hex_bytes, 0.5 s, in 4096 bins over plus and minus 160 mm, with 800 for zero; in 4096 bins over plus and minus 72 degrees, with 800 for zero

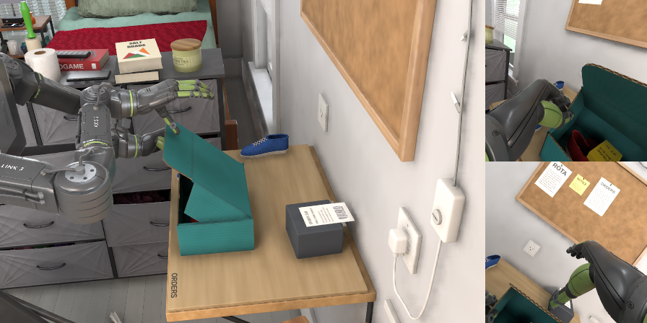R -143 532 1141, 67 71 23, 67 -71 22, 96, tips 15 -13 123, 21 106 124, 4 106 125, -12 107 122, -28 104 102. L -162 689 1221, 86 46 -23, -38 26 -89, 1, tips 16 -37 124, 21 -54 126, 4 -50 124, -12 -48 121, -27 -49 110. Base. Camera 836, -2 51 86, 100 4 0

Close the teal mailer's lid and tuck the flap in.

7EB77F8228008008000008008008008008008008008008008008008008008008007F17F880D800800800E8483E8AD82B80A76781E8007C18008007BF8008017BF800800800800
